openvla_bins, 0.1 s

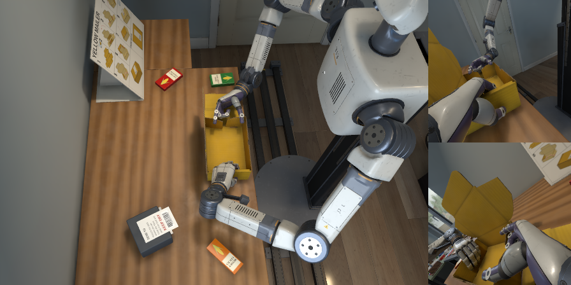R 53 -82 1390, 4 93 -35, -100 2 -7, 60, tips 20 -4 124, 17 98 126, 6 44 73, -10 40 65, -22 39 58. L 77 124 1330, 34 18 92, -6 98 -17, 11, tips 16 -40 123, 22 -67 124, 4 -65 124, -13 -63 121, -27 -64 109. Camera 1256, 5 -47 -88

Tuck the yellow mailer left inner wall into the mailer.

128 128 128 128 128 128 155 128 128 128 128 128 128 128 128 128 128 128 128 128 128 128 127 130 132 128 128 128 0 130 127 127 128 127 129 129 129 128 129 129 128 128 128 128
